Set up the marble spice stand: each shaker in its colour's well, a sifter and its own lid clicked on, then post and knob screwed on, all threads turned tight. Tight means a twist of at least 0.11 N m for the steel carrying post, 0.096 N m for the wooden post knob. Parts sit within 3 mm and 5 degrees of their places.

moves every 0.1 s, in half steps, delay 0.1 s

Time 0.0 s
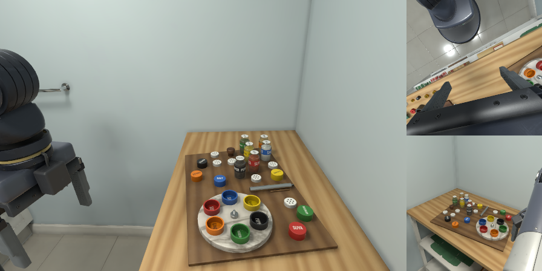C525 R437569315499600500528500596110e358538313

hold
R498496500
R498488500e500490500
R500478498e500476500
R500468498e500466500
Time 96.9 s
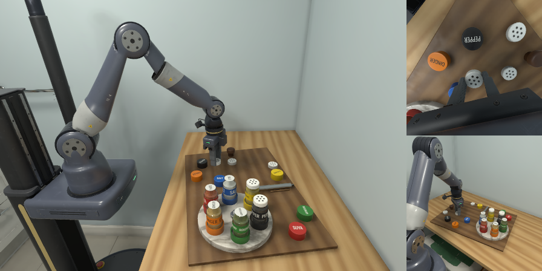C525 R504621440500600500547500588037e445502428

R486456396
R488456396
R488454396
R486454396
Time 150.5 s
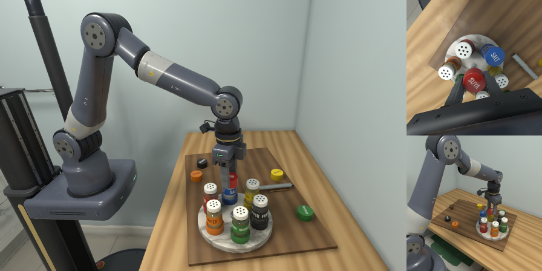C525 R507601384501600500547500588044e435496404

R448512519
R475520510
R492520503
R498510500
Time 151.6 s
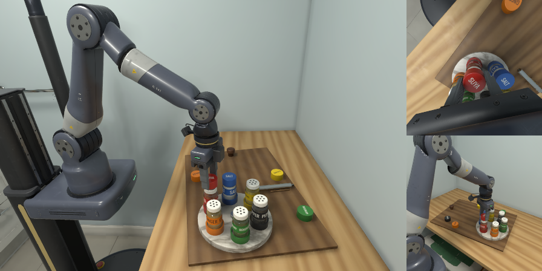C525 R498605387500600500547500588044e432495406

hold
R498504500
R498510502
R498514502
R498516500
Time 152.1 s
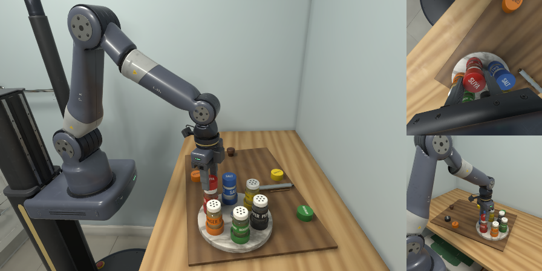C525 R498606387500600500547500588044e433495405

R498522500
R500526500
R500528500
R498528500
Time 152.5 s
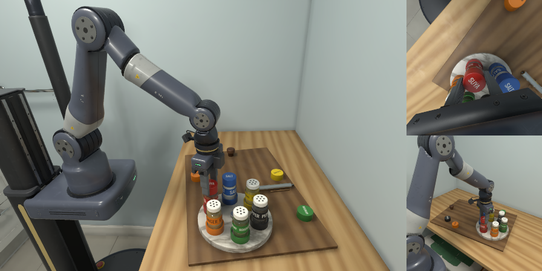C525 R498611387500600500547500588044e436497405

R498528500
R498530500
R498518500
R498504500
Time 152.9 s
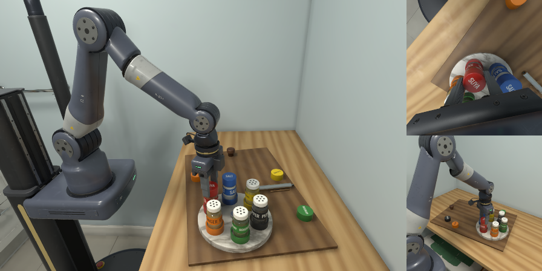C525 R498612387501600499548500588045e436497405

R498502502
hold
hold
R498500500500500500500
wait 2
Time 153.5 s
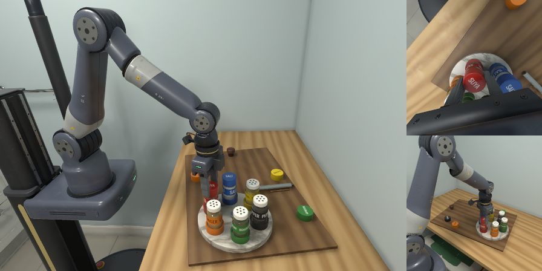C525 R498612387501600499548500588044e436497405

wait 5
R498500500500500500517
hold
hold
hold
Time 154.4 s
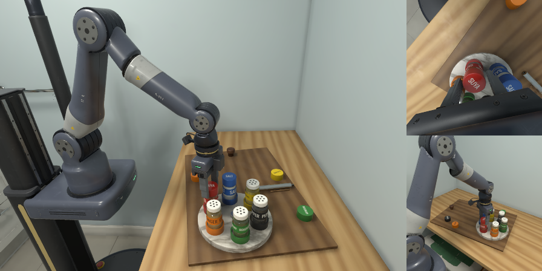C525 R498612387501600499548500588061e436497405

R500494500
R500476500
R500456500500498500500
R506442499500496498500
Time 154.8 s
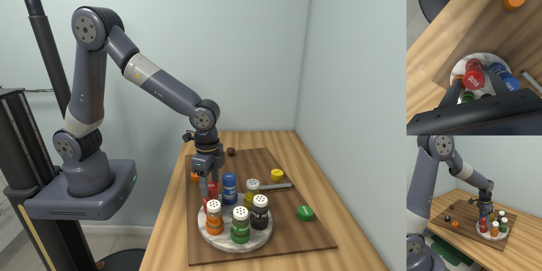C525 R498607387501600499547500588061e433495405

R520442498498496496500
R543462494498496496500
R569486492498496496500
R591508490498496496500
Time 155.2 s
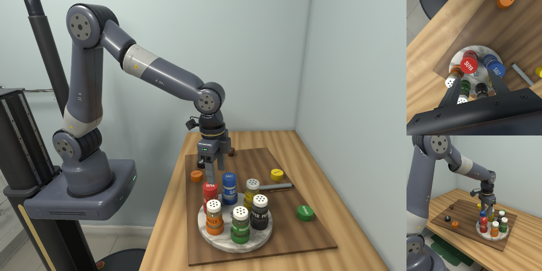C525 R507599386504600498544500590061e435496406

R605516490497496494500
R610518488497494494500
R609518490499494494500
R609518490499496494500
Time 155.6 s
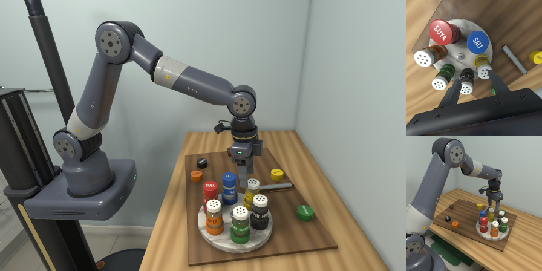C525 R531602384507600497541500591061e451508403

R612518488497496492500
R612518488497494492500
R605518490497494494500
R597524489499496494500
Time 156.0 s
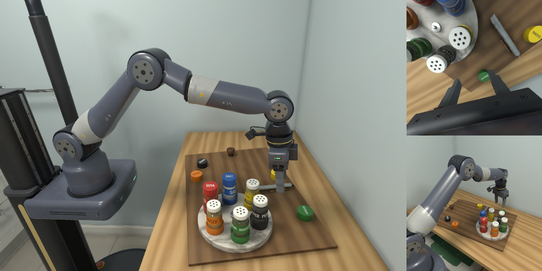C525 R555607382511599495537500593061e468527401

R581532492499496494500
R553552493
R528566497
R512556497
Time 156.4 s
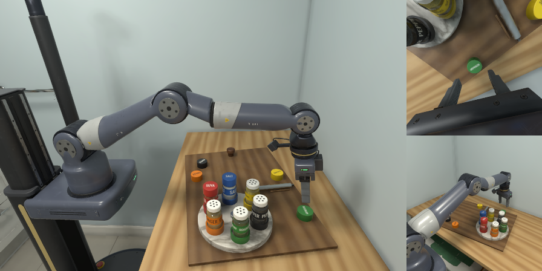C525 R568618380514599495535500593061e478548400

R504540498
R500520500
hold
hold
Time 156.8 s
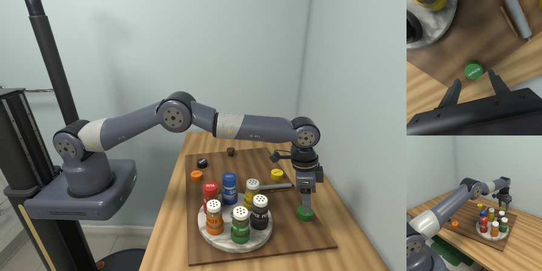C525 R569624380514599495536500593061e478551400

hold
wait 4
R496510500
R498524500500500498500
R498536500
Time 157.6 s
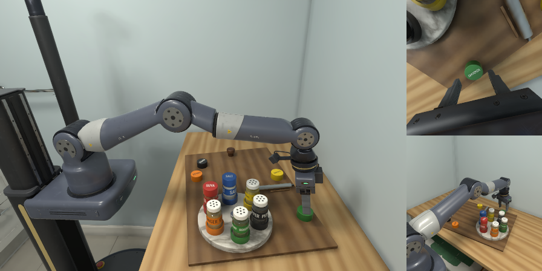C525 R569627380515599495535500593061e479551400

R498538498
R498532498
R498522500
R498512502
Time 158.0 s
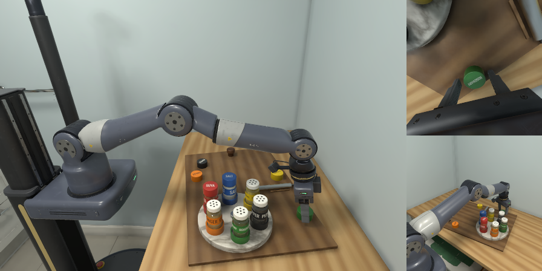C525 R569634380515599495536500593061e479554399

hold
R498498500
hold
R498498498500500500470
hold
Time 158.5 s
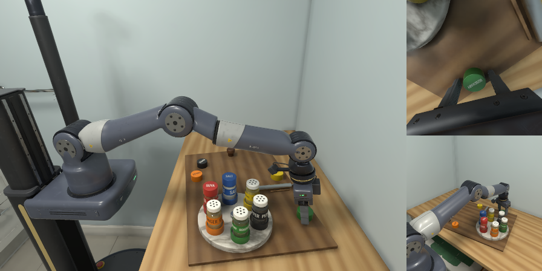C525 R569634380515599495536500593058e479554399

hold
hold
hold
hold
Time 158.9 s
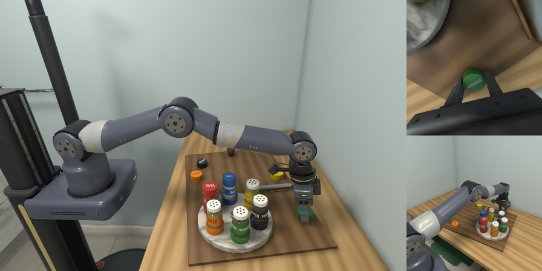C525 R569634380515599495536500593044e479555399

R498494502
R496478502
R496458500
R494432499
R492412499
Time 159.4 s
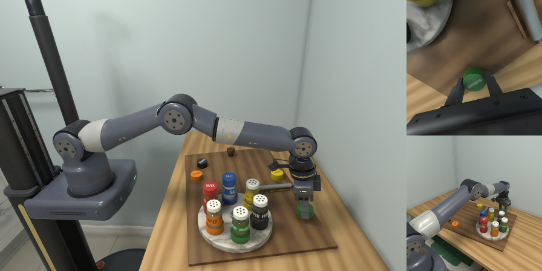C525 R568628380515599495536500593044e478550400

R480400496
R467406491
R446424481
R426448473
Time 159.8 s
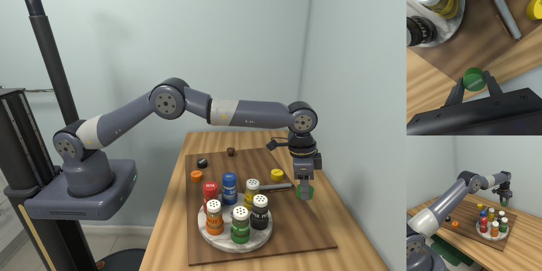C525 R564608379515599495535500593044e471533399

R413472466
R403486463
R399490460
R399492460
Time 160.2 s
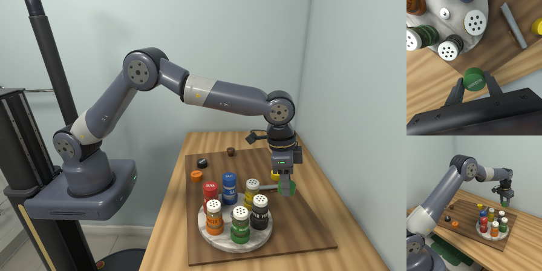C525 R544603371515599495535500594044e456514397

R401494463
R401494463
R415494468
R434498474
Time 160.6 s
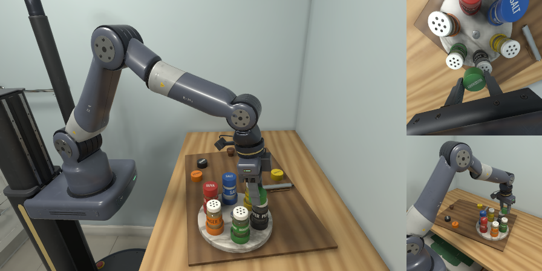C525 R523601363515599495536499593044e443504395

R459512484
R482522494
R496518500
hold
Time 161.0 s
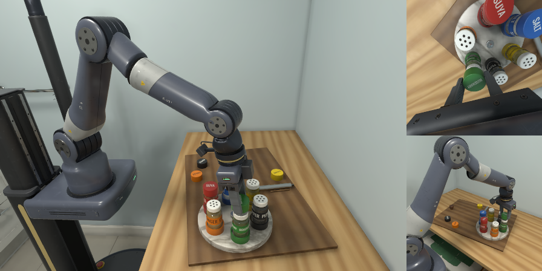C525 R516604361515599495536500593044e441503394

hold
hold
hold
R498502500
R500508500
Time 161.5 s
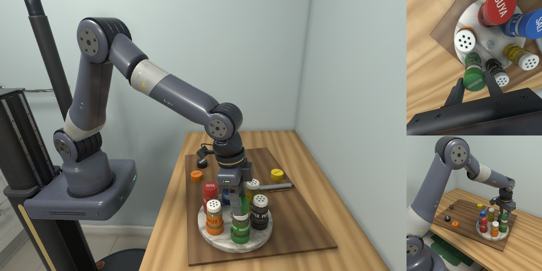C525 R516605361515599495536500593044e441503394

R500512500
R498516500
R498520500
R498526500
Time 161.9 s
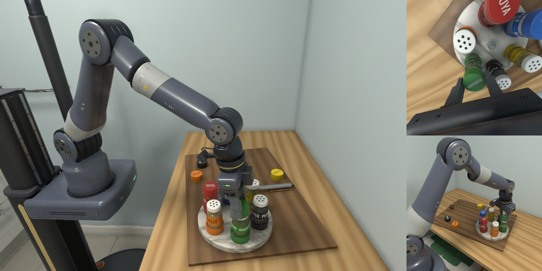C525 R516609360515599495536500593044e443504393

R498530500
R498528500
R496526500
R496526500500500502500
